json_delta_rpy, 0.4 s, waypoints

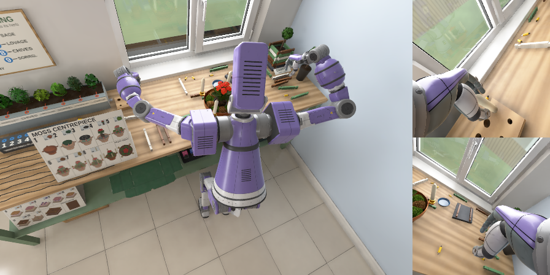R 423 -371 1156, 1 0 -100, 99 14 1, 22, tips 15 21 124, 15 73 125, 6 43 74, -10 40 66. L 613 523 909, 0 0 -100, -97 25 0, 38, tips 15 -20 125, 24 -73 126, 6 -74 125, -10 -41 66. Base. Camera -457 326 1947, 51 -16 -84, -16 -98 9

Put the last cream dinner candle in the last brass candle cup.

{"right": {"position": {"x": 0.1, "y": 0.0, "z": 0.0}, "thumb": {"thumb_x": 0.5, "thumb_y": 0.4, "thumb_z": 0.0}, "index": {"index_x": -0.2, "index_y": -0.2, "index_z": 0.0}, "middle": {"middle_x": -0.1, "middle_y": 0.2, "middle_z": 0.3}, "ring": {"ring_x": 0.0, "ring_y": 0.4, "ring_z": -0.6}}, "left": {"position": {"x": 0.1, "y": -0.2, "z": 0.0}, "grip": 0.23, "thumb": {"thumb_x": 0.1, "thumb_y": -8.9, "thumb_z": 0.0}, "index": {"index_x": 0.0, "index_y": 10.1, "index_z": 0.0}, "middle": {"middle_x": 1.0, "middle_y": 8.5, "middle_z": 0.8}, "ring": {"ring_x": 0.0, "ring_y": 0.0, "ring_z": 0.1}}, "base": {"forward": -0.1, "left": 0.0, "turn_left": 0.0}}
